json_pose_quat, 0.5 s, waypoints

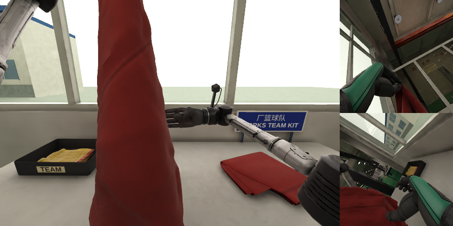R 642 10 1096, -70 71 8, 70 70 -14, 73, tips 15 3 125, 21 91 125, 4 91 125, -13 91 122, -27 93 108. L 490 86 1449, -28 -92 -26, 6 25 -97, 0, tips 15 -40 125, 22 -52 126, 2 -47 124, -12 -47 122, -28 -49 109. Base. Head 0 -2. Camera 227 0 1212, 97 0 -25, 0 -100 0
{"right": {"position": [0.642, 0.010, 1.096], "rotation": [0.695, -0.308, -0.605, -0.235], "gripper": 0.073, "thumb": [0.015, 0.003, 0.125], "index": [0.021, 0.091, 0.125], "middle": [0.004, 0.091, 0.125], "ring": [-0.013, 0.091, 0.122], "little": [-0.027, 0.093, 0.108]}, "left": {"position": [0.490, 0.086, 1.449], "rotation": [0.095, -0.109, -0.786, 0.602], "gripper": 0.000, "thumb": [0.015, -0.040, 0.125], "index": [0.022, -0.052, 0.126], "middle": [0.002, -0.047, 0.124], "ring": [-0.012, -0.047, 0.122], "little": [-0.028, -0.049, 0.109]}, "base": [0.000, 0.000, 0.000], "head": [-0.001, -0.036]}

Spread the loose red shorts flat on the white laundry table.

{"right": {"position": [0.642, 0.010, 1.097], "index": [0.021, 0.090, 0.125], "middle": [0.004, 0.090, 0.125], "little": [-0.027, 0.092, 0.108]}, "left": {"position": [0.482, 0.086, 1.448], "rotation": [0.131, -0.147, -0.773, 0.603], "thumb": [0.020, -0.077, 0.106], "index": [0.018, -0.028, 0.115], "middle": [0.005, -0.039, 0.120]}, "head": [-0.001, -0.034]}
